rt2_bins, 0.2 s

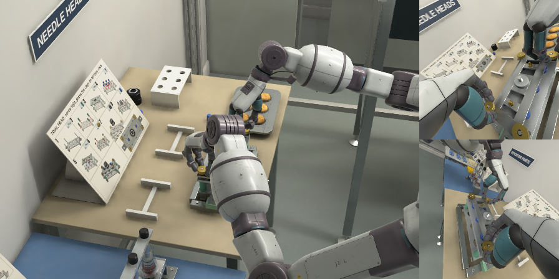R 707 -273 137, 1 -1 -100, 48 87 0, 22, tips 21 37 153, 34 79 155, 9 79 154. L 748 -43 134, 0 1 -100, -94 33 0, 22, tips 22 -36 153, 34 -78 155, 9 -79 154. Base. Camera 117 1130 1349, 35 -68 -64, -90 -44 -3

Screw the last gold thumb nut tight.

0 128 128 128 128 129 61 243 128 133 127 128 126 128 128 126 128 128 128 128 128 128 60 244 129 121 127 127 130 128 127 131 127 128 128 128
